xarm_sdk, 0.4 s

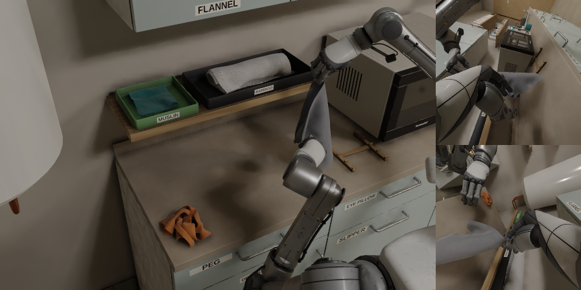R 746 -16 351, 49 22 -84, -33 94 6, 0, tips 19 52 134, 27 59 137, 7 52 136, -12 51 132. L 592 86 180, 73 6 -68, -42 82 -38, 37, tips 14 -24 134, 25 -77 135, 6 -78 135, -11 -79 132. Base. Camera -330 543 996, 78 -18 -61, -23 -97 -1
right.set_servo_cartesian([746.5, -16.4, 351.5, 176.3, 32.5, -162.9])
right.set_gripper_position(0)
right.move_thumb(18.7, 51.8, 134.1)
right.move_index(26.8, 58.6, 136.9)
right.move_middle(6.8, 51.6, 135.7)
right.move_ring(-11.6, 51.5, 131.7)
left.set_servo_cartesian([592.4, 86.3, 179.9, -150.9, 38.9, -133.6])
left.set_gripper_position(305)
left.move_thumb(14.2, -24.2, 133.9)
left.move_index(24.8, -77.5, 135.1)
left.move_middle(6.4, -77.7, 135.3)
left.move_ring(-11.3, -78.9, 131.5)
base.move(0.0, 0.0, 0.0)

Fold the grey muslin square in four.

right.set_servo_cartesian([746.8, -33.5, 349.4, 178.9, 38.1, -152.6])
right.move_thumb(23.4, 89.8, 111.6)
right.move_index(18.7, 31.7, 124.2)
right.move_middle(4.7, 39.1, 128.2)
right.move_ring(-11.6, 51.6, 131.8)
left.set_servo_cartesian([584.1, 69.0, 168.2, -153.8, 47.7, -140.1])
left.move_thumb(14.3, -23.8, 134.0)
left.move_index(24.8, -77.5, 136.2)
left.move_middle(6.5, -78.5, 135.4)
left.move_ring(-11.3, -77.9, 131.5)
base.move(-0.2, 0.0, 0.0)
